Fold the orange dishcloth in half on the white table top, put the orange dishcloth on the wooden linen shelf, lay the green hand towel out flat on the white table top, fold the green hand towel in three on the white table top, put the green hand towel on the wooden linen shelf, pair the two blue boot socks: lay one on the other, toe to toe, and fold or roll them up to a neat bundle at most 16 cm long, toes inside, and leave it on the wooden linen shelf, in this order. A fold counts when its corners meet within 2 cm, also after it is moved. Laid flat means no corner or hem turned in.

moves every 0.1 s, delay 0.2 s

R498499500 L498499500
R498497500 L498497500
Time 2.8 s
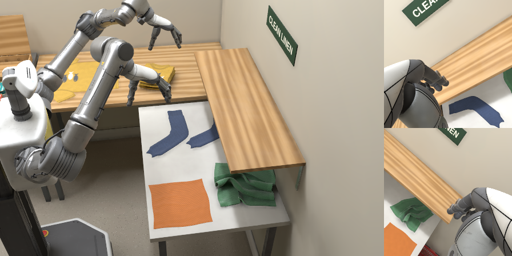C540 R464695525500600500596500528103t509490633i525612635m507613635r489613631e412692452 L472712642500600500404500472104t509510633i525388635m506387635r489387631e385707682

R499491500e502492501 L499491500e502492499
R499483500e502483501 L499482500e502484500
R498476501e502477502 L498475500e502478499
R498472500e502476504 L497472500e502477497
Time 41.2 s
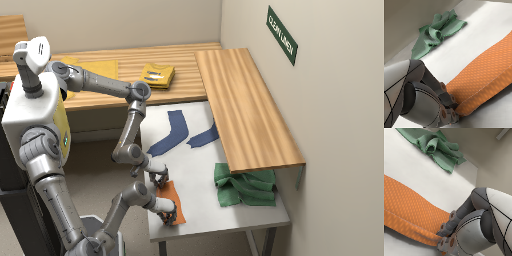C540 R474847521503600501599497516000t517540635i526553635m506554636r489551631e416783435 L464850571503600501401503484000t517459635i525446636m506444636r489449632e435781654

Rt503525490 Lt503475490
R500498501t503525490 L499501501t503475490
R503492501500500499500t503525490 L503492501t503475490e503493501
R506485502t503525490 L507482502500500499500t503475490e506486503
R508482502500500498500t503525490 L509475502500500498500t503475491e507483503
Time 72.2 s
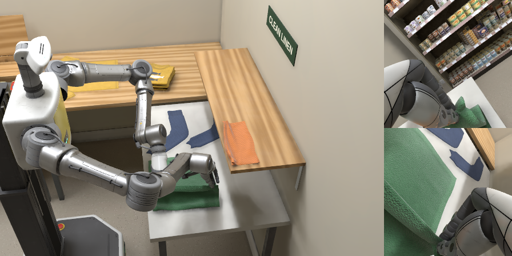C540 R522833558533594489496513599000t516536635i520552635m508552636r489552632e461748473 L465832551505595470486530594000t517460636i518444636m506444636r489448631e436763669

R500522515496501506500t503526490e508511535 L497525517494500499500t504470488
R499520513496501506500t503526490 L497523515494500499500t504470488
R499511508t503525490 L498514509t504470488
R499503502499500501500t503525490 L498505503t504470488
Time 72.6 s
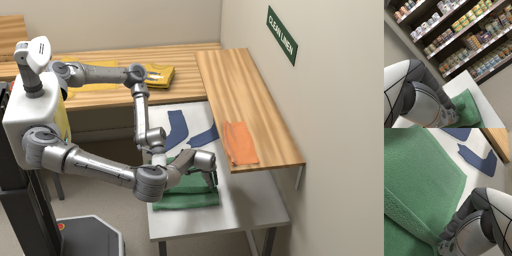C540 R522843565523596482496520598000t516536634i520552635m508552636r489552632e465752487 L464843559506592461486539591000t517460636i518444636m506444636r489448631e428771676

Rt503526491 L498501499t504470488
Rt503526491 Lt504470488
Rt503525491m498493496 Lt503471488
Rt501516494i503494497m498501498r499507501 Lt502483493i505509497m500500498r500494501
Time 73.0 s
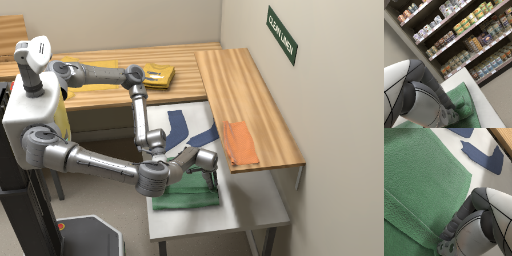C540 R521847567520596479496522598000t516536634i520552635m508551636r489552632e465754491 L464846562507591458486542590000t517460636i518444636m506444636r489448631e426774678

R499499500t499500499i504508501m500515501r500515501 L498500501t499502498i505495500m500487500r500488501
R499499501t498489500i504522501m500519501r500526501 L498500501t498514499i504482500m500484500r500477500
Rt498486500i502523499m499523500r500518499 L499500501t497516499i502479500m500483499r500481500
R499499501t498487500i501519499m499514499r500511499 L499500501t498515500i502481499r500488499
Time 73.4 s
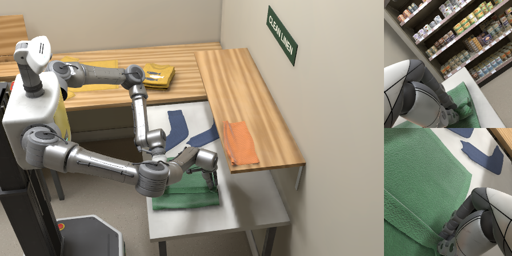C540 R521847567520596479496522598001t516538634i523555636m507556635r488558632e465754491 L463846562507591458486542590003t517460635i523443636m506440636r489442632e426774678

R498499502t499495500i500507499m499507499r500503499 L499500502t499506500i502493499m500494500r500495500
R498499502t500499500m500501500 Lt500501500
R498497503500500499500 L498497503i500501500r500499500
R497490508501500496500i500499500 L498490509
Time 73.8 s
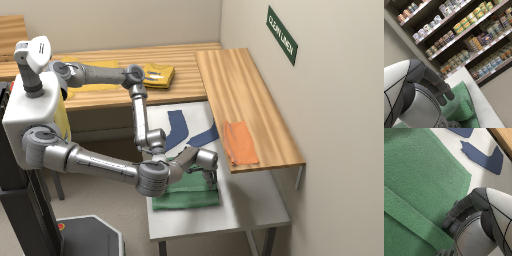C540 R521847568520596479496522598037t514524634i525578635m506577635r489576632e466754492 L463846563507591458486542590037t514476634i525422635m506424635r489424631e426774678

R493484513502500494500 L498484518501500501500
R484480512504499496500i500499501 L501480533507499501500
R477479506507498500500 L505479547513499502500
R472479500509498504500 L509479555517499503500
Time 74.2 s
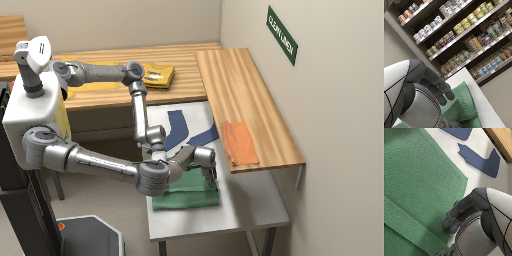C540 R521843571525595481497521598036t514524634i524577635m506577635r489577632e466752491 L463843567506591459486542590037t514476634i525423635m506423636r489423631e425769682

R469481497510498507500 L513480558519499504500
R464483497509498509500e493493476 L517482559520498503500
R458485499508498509500e494494480 L524485557519498501500
R447491503505497509500e494497483 L537490546514498498500
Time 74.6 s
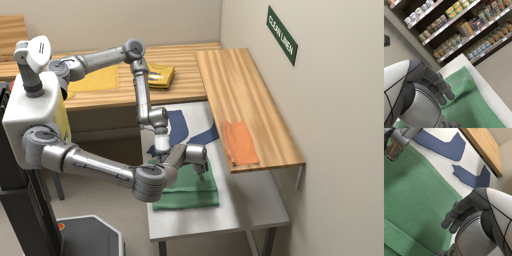C540 R510835573521597493494509599036t514524634i524576636m506577635r489577632e464749481 L466835590504598480483521596036t514475634i525423635m506423636r489423631e429738686

R438497508502496509500e495502488 L550496534508498495500
R434501511500496509500e497508495 L557501524504498492500
R436503518499496508500e500512504 L556504518502498491500
R444505532500497506500e505518520 L548505513501498493500
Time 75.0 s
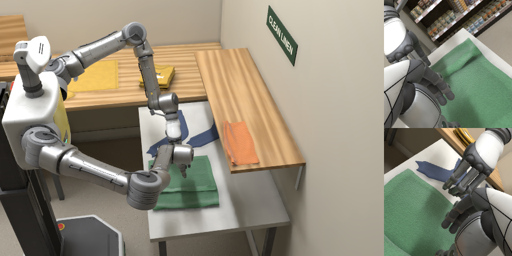C540 R488831575510600501489500599036t514524634i524576636m506577635r489577632e461748473 L481831611507600498480503598036t514475634i525423635m506423636r489423631e434715676

R454507546500498504500e508525535 L537505509501499496500
R468508557500499503500 L526506505e511514483
R479508559 L516506503500500500500e508517490
R486506550501500500500 L509505502e505514494
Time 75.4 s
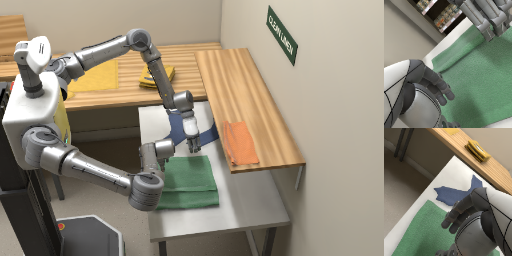C540 R464833588501600500485500599036t514524634i524576636m506577635r489577632e462755479 L503833617515599500478503598036t514475634i525423635m506423636r489423631e439719668

R490503536 L506502501500500500500e505511494
R495501517 L502501499
R498500504
hold
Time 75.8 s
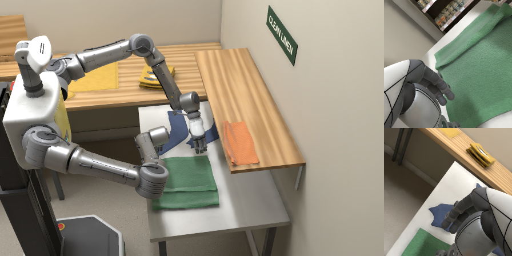C540 R457836609500600500485500599036t514524634i524576636m506577635r489577632e464764499 L508836618514599500479503598036t514475634i525423635m506423636r489423631e441723665

R500499499501500500500
hold
hold
hold
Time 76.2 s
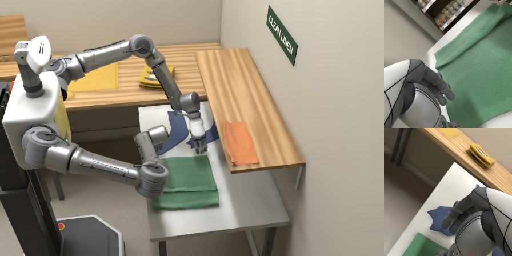C540 R457836610500600501485499599036t514524634i524576636m506577635r489577632e464764500 L508836618515599500478503598036t514475634i525423635m506423636r489423631e441724665

R500500498 L499499499
hold
L499499498
R499499499
L499499499
